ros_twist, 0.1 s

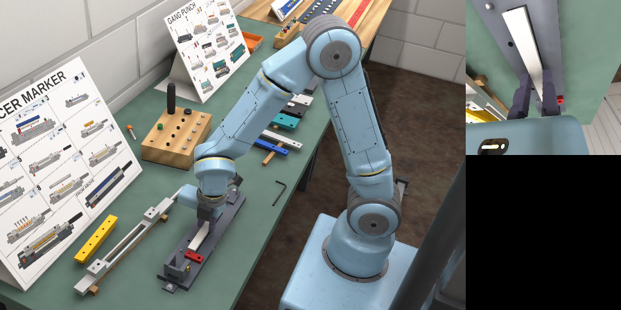R 392 164 899, 0 0 -100, -100 -1 0, 18. Base. Camera 85 862 1717, 28 -73 -62, -90 -42 9

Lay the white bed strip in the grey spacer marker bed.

twist: {linear: {x: -0.010, y: -0.009, z: -0.014}, angular: {x: -0.23, y: -0.54, z: 0.00}}
gripper: {position: 0.000}
cmd_vel: {linear: {x: 0.000, y: 0.000}, angular: {z: 0.00}}
